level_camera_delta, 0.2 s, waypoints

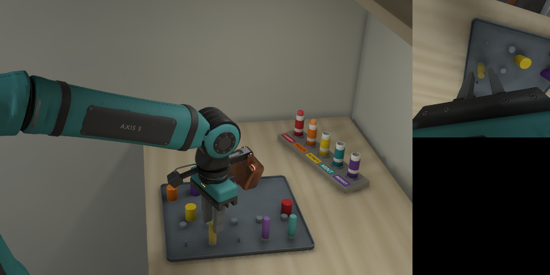R 14 756 919, 0 100 0, -55 0 84, 31. Camera 823, 0 51 86, 100 0 0

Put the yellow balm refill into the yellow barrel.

R500500499500500499482
